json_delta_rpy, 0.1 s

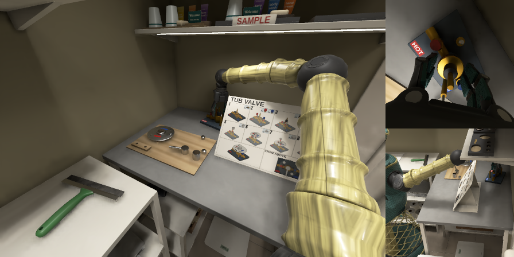R 803 -643 83, 0 0 -100, -48 -88 0, 63. Base. Head -30 31. Camera 128 -47 496, 74 -43 -52, -51 -86 0

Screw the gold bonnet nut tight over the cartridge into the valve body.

{"arm": {"rotation": {"roll": 0.0, "pitch": 0.0, "yaw": 10.3}, "grip": 0.66}}
